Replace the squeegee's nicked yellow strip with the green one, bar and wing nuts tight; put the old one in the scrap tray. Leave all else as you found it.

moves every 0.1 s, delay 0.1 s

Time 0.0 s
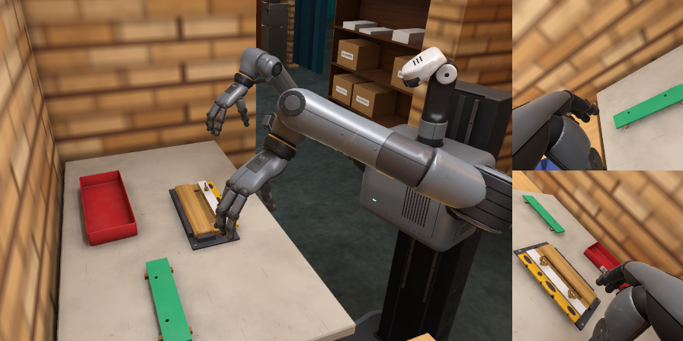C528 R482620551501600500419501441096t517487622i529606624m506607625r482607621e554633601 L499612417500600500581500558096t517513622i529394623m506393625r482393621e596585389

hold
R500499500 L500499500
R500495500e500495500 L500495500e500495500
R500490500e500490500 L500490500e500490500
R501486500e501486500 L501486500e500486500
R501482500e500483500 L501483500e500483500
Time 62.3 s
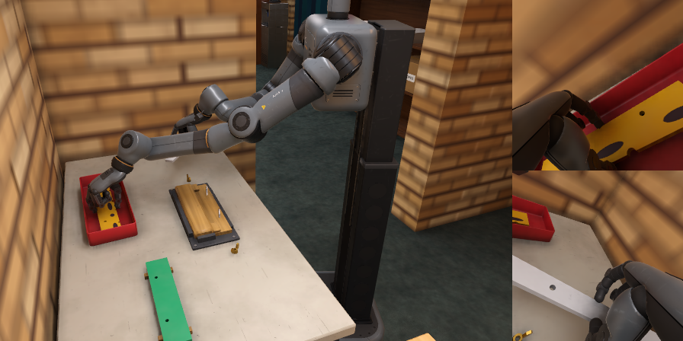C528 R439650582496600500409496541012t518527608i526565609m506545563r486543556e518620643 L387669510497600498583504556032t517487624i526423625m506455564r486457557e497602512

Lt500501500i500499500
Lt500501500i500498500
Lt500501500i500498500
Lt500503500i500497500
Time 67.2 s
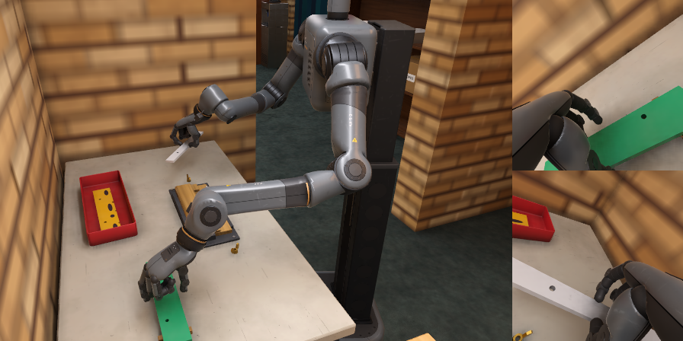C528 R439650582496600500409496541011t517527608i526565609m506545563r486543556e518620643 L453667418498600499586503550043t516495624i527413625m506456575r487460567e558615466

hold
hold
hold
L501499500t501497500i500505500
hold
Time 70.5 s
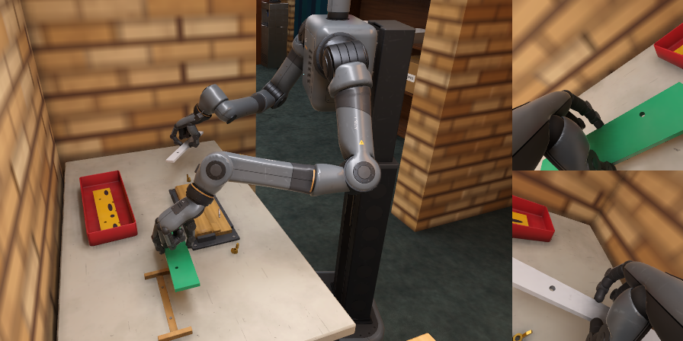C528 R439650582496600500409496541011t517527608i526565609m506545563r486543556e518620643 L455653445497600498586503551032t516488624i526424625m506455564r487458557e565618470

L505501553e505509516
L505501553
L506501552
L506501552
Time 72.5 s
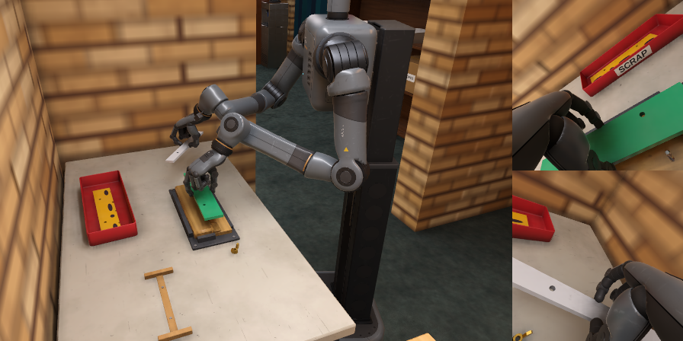C528 R439650582496600500409496541011t517527608i526565609m506545563r486543556e518620643 L462654511498600499586502551032t516488624i526424625m506455564r487458557e566629495

L520500508
L517500507
L513501505500499499500
L507504503
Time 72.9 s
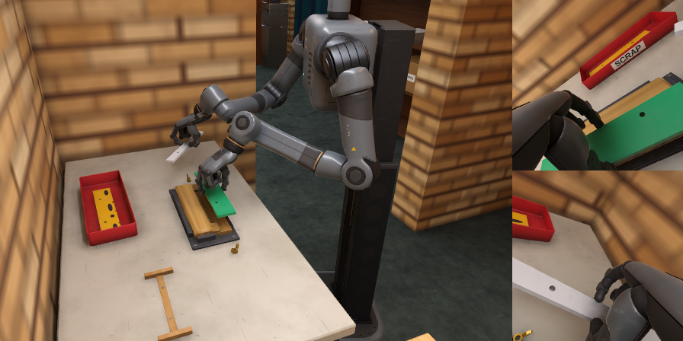C528 R439650582496600500409496541011t517527608i526565609m506545563r486543556e518620643 L470655515498600498586502552032t516488624i526424625m506455564r487458557e573628496

L502507501
L500508500
L500507500
L499505500
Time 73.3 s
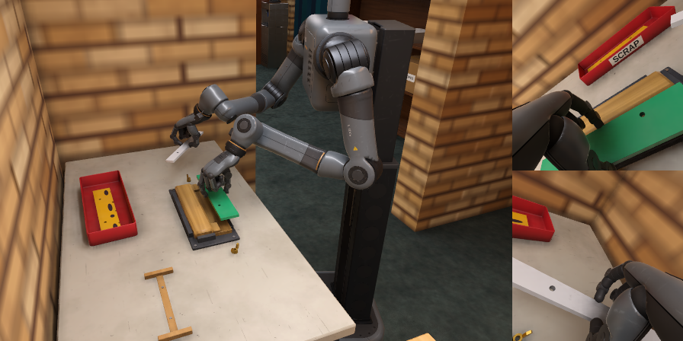C528 R439650582496600500409496541011t517527608i526565609m506545563r486543556e518620643 L471658515499600498585501552032t516488624i526424625m506455564r487458557e575628496

L499503500
L501502500
L502502500
Rt502514494 L502501500
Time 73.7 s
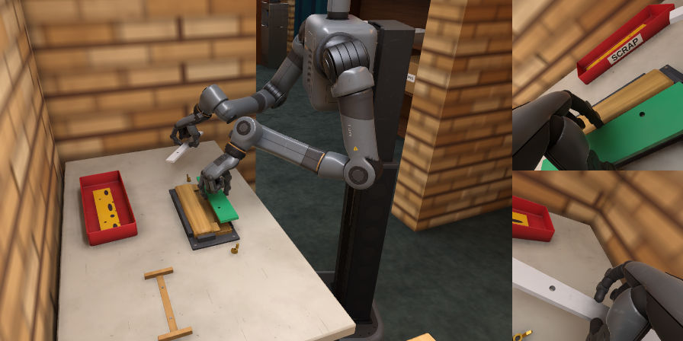C528 R439650582496600500409496541011t517527608i526565609m506545563r486543556e518620643 L471659515499600498585502552032t516488624i526424625m506455564r487458557e575628496

hold
hold
L500504500
L500509500
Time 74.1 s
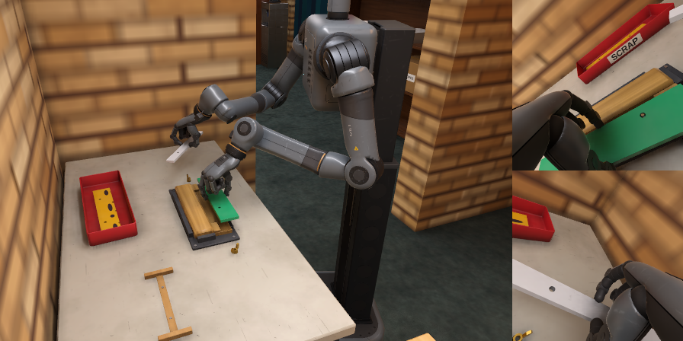C528 R439650582496600500409496541011t517527608i526565609m506545563r486543556e518620643 L471660515499600498585502552032t516488624i526424625m506455564r487458557e576628496

L500511500e500499496
L500510500
L500507500
L500504500
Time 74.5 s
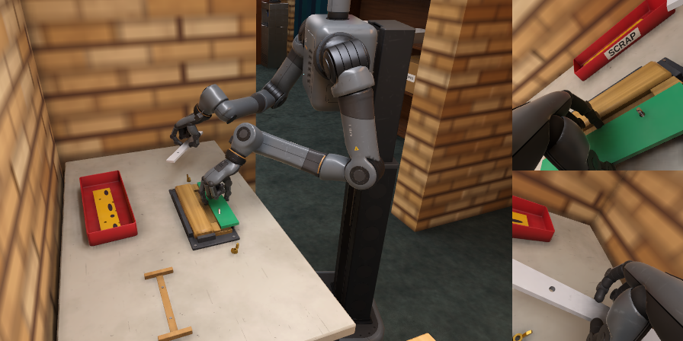C528 R439650582496600500409496541011t517527608i526565609m506545563r486543556e518620643 L471665515499600498585501552032t516488624i526424625m506455564r487458557e576627495

Lt504480498r500499500
hold
hold
Lt502490499i499510498
Lt499500500i500501500r500501500
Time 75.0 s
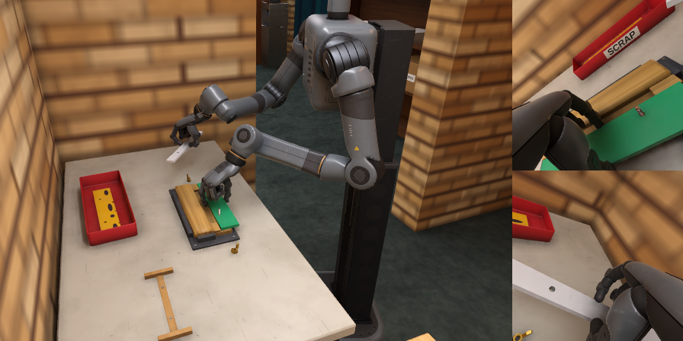C528 R439650582496600500409496541011t517527608i526565609m506545563r486543556e518620643 L471665515499600498585502552032t517488624i526424625m506455564r486457557e576627495

Lt500501500i500499500
Lt500501500i500498500
Lt500501500i500498500
Lt500502500i500498500
Lt500504500i500497500
Lt500502500i500496500m500500502r500500501
L500499500t501500500m500501505r500501505
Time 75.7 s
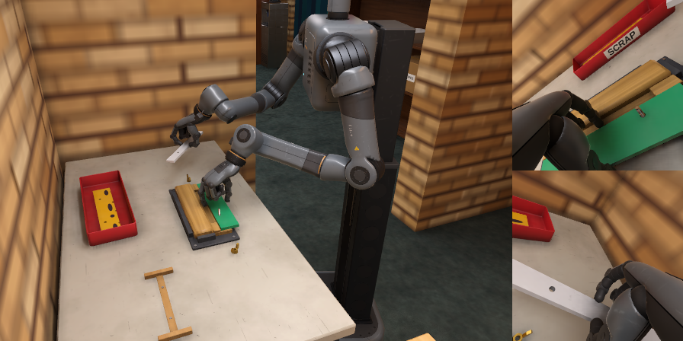C528 R439650582496600500409496541011t517527608i526565609m506545563r486543556e518620643 L471665515499600498585502552038t516492624i527420625m506455564r487458557e576627495

L500497500m500500506
L500490500500502500500i500497500m500501504r500501504
L500480499500505500500t500499500m500500502
R502500494500499500500 L503474491500508500500i500499500m500500503r500500503
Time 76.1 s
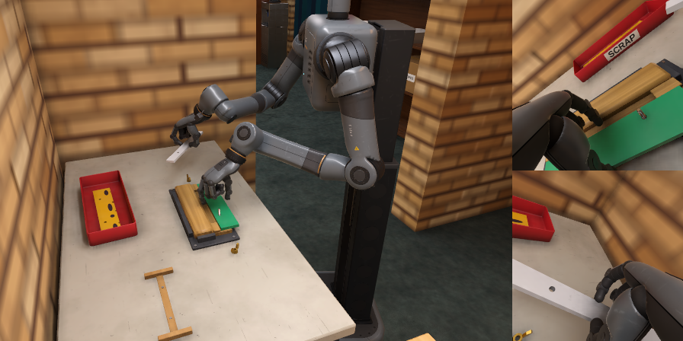C528 R439650582496600500409496541011t517527608i526565609m506545563r486543556e518620643 L471662515499600498586502551039t517492624i527417625m506456570r487459562e576627495

R505501484500496501500 L507475476500511500500t500499500m500500504r500500504
R507502472500493501500 L511483461501512499500
R510503462500491500500 L514492452501512499500m500500502
R511504456500489500500 L515499448500512500500m500500501r500500501
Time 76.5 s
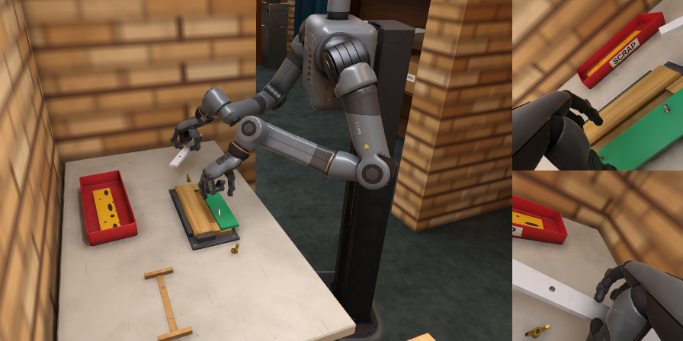C528 R441651574495600500406495534011t517527608i526565609m506545563r486543556e518620640 L475653503500600499593501536038t517491624i527416625m506456573r487459565e581623486

R512505454500489500500 L515501448500512500500m500500501e529467467
R512505453500488500500 L514501449500512500500
R512504452499488500500e491497478 L514501450500511500500r500500501
R513504452499488500500e491496478 L514502452501510499500
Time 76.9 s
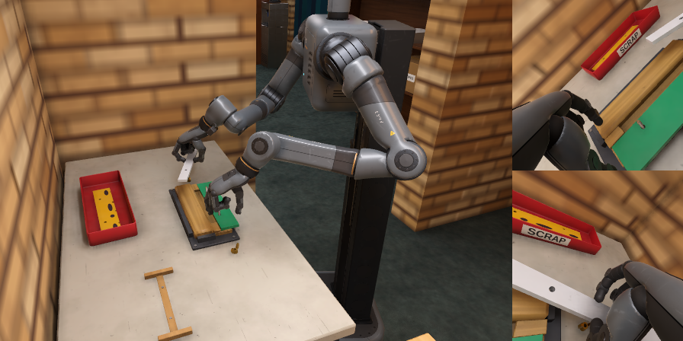C528 R447653553495600499402495517011t517527608i526565609m506545563r486543556e515621631 L481654481499600499598501518038t517491624i527416625m506456574r487459566e593610473

R513504452499488500500e493496476 L512503457501510499500
R512505453500488500500e494496474 L509507466500509500500
R512505454500489500500e495495474 L507513476500508500500
R511504458499489500500e496495476 L505517486500506500500
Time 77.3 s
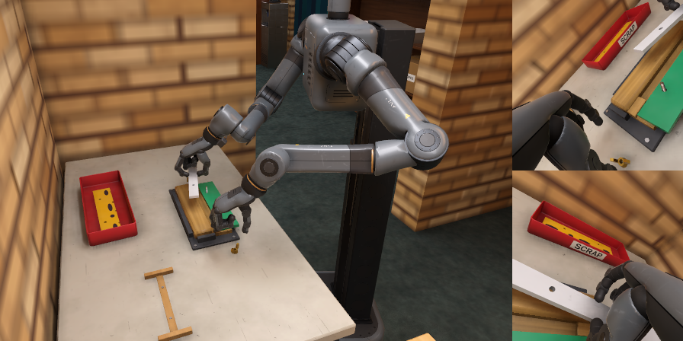C528 R453655533495600499400495500011t517527608i526565609m506545563r486543556e512619620 L486656464500600500600500504038t517491624i527416625m506456575r487459567e599596464

R510503463499490500500e497495478 L502516495500504500500
R509502468499492500500e494493482 L501512500500503500500
R507501472499493500500e489489486
R506501477499494500500e487488490
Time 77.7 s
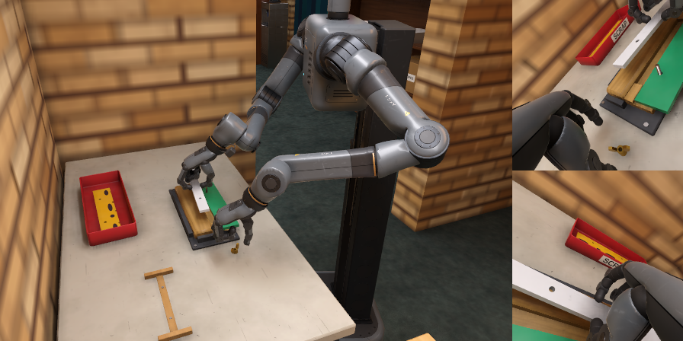C528 R457657517496600498401495486011t517527608i526565609m506545563r486543556e510616610 L487662462500600500600500497038t517491624i527416625m506456575r487459567e598593461

R505501482499496500500e486487493
R503500489500497500500e489490496
Re495495498
hold
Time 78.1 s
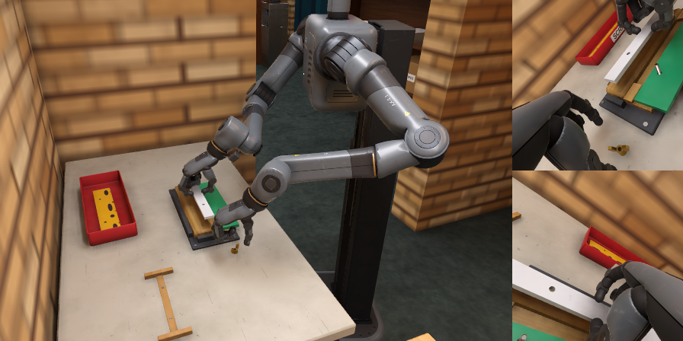C528 R459658510496600498402495480011t517527608i526565609m506545563r486543556e505611606 L487662462500600500600500498038t517491624i527416625m506456575r487459567e598593461

hold
hold
R500500500
R502500500
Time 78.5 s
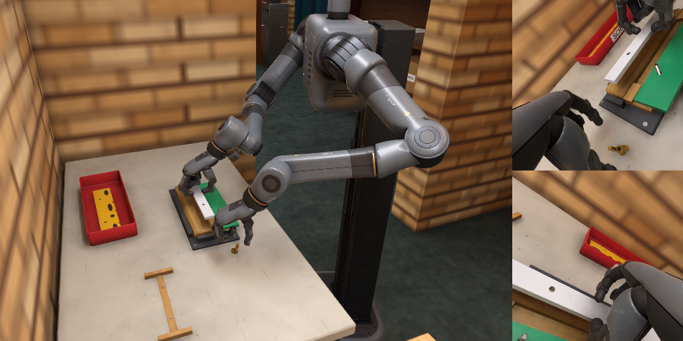C528 R459658511496600497402495480011t517527608i526565609m506545563r486543556e505611606 L487662462500600500600500498038t517491624i527416625m506456575r487459567e598593461

R509500503499500500500
R516500506
R519500508500500501500
R518500508
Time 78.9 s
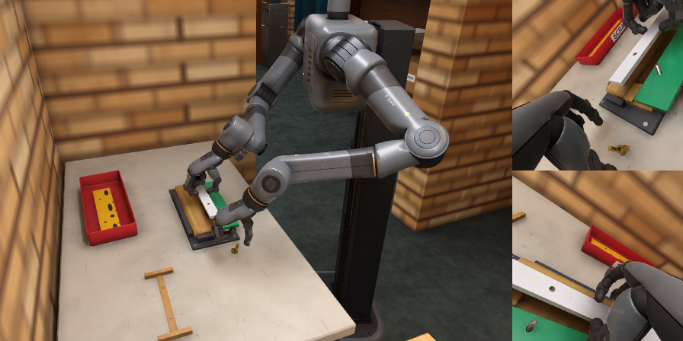C528 R463658512495600496402495480011t517527608i526565609m506545563r486543556e506612608 L487662462500600500600500498038t517491624i527416625m506456575r487459567e598593461

R516501506
R512501504
R507504503500500500500
R502507501
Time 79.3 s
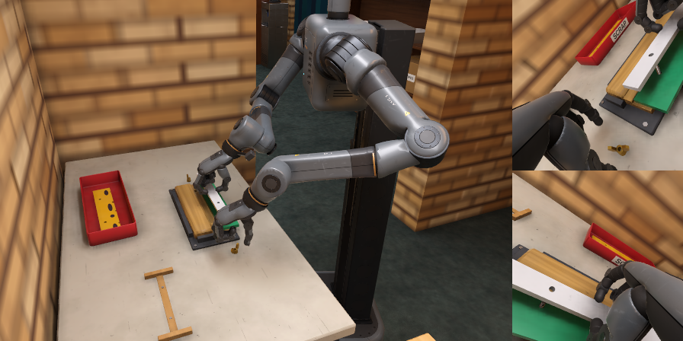C528 R469659515495600497402494480011t517527608i526565609m506545563r486543556e508615612 L487662462500600500600500498038t517491624i527416625m506456575r487459567e598593461

R500507500
R500507500e499499500
R499505500e498499500
R499503500e499500500
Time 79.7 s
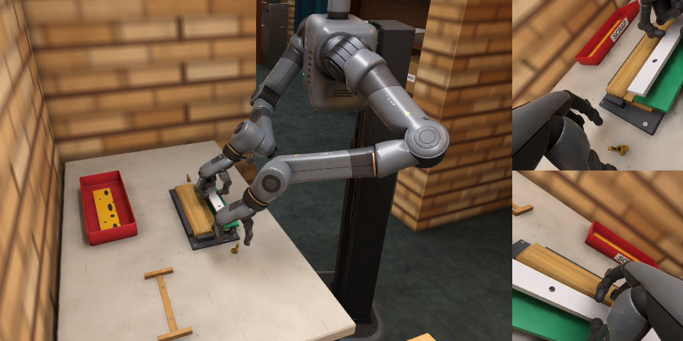C528 R469662515495600497402494480011t517527608i526565609m506545563r486543556e509615612 L487662462500600500600500498038t517491624i527416625m506456575r487459567e598593461

R500502500
R502502501
hold
hold
